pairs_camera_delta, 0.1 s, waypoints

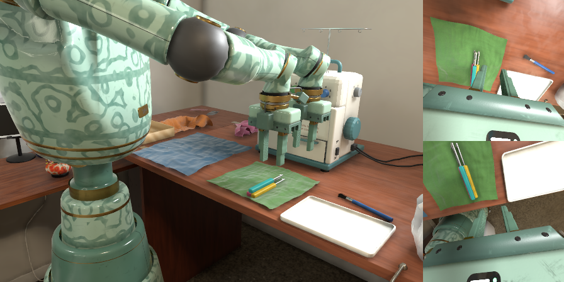R 142 39 810, 1 96 30, 72 20 -67, 35. L 245 9 923, -1 95 31, 72 22 -66, 30. Base. Camera 416, 0 -95 -31

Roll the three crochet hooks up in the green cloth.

R: position x=-1 y=+21 z=+7 rotation rx=+0.0 ry=+0.0 rz=+0.0 | L: position x=+0 y=+20 z=+7 rotation rx=+0.0 ry=-0.5 rz=-0.2 | base forward=+0 left=+0 turn_left=+0.0
